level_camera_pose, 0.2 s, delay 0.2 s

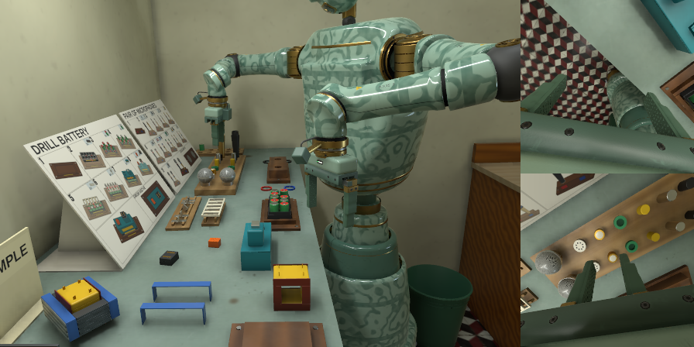R -154 255 1270, -6 99 10, 30 -8 95, 35. L 131 297 713, 0 100 0, -47 0 88, 110. Base. Camera 1198, -1 29 96, 100 3 0
R462564568494599510530492595035 L533574428500600500453500588110 B500500500

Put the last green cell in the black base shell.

R453562592493599513548492587035
